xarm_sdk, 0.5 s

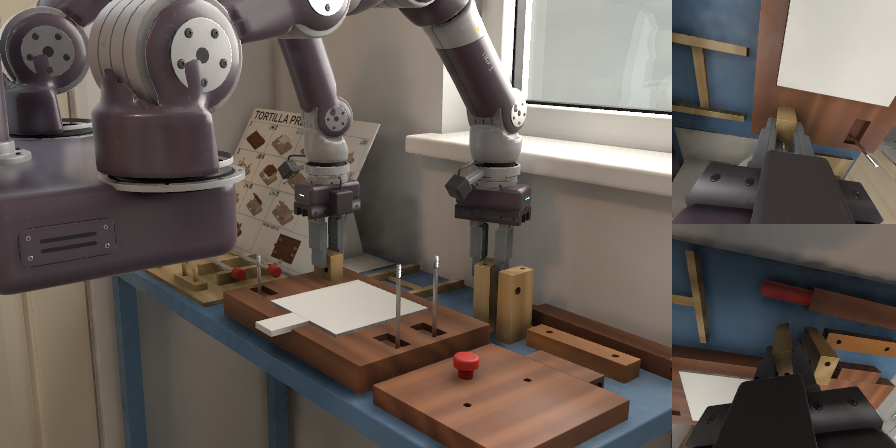R 571 -114 88, 0 0 -100, 36 -93 0, 24. L 453 122 71, 0 0 -100, -100 -1 0, 23. Base. Camera -213 -820 409, 57 79 -24, 81 -59 -1
right.set_servo_cartesian([570.9, -113.6, 88.4, 179.8, 0.2, 21.1])
right.set_gripper_position(214)
left.set_servo_cartesian([453.2, 122.5, 71.4, -179.9, 0.2, -89.6])
left.set_gripper_position(212)
base.move(0.0, 0.0, 0.0)

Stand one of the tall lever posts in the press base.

right.set_servo_cartesian([566.2, -113.2, 118.4, 179.8, 0.2, 21.2])
right.set_gripper_position(0)
left.set_servo_cartesian([453.5, 122.7, 77.3, -180.0, 0.2, -89.6])
left.set_gripper_position(366)
